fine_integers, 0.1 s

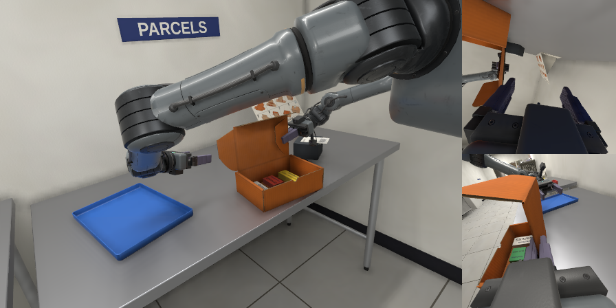R 581 44 154, -20 95 -24, 98 19 -4, 8. L 600 383 151, 50 -83 -26, 85 53 -5, 94. Base. Camera -260 565 490, 88 -32 -36, -37 -92 -9
58089,4385,15441,-12409,-14592,-9226,772,59992,38264,15130,8888,16807,-7528,9400,0,0,0

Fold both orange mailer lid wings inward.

58123,4356,15510,-12394,-14576,-9217,0,60979,36565,15133,8928,16788,-7408,9400,-7,-6,0
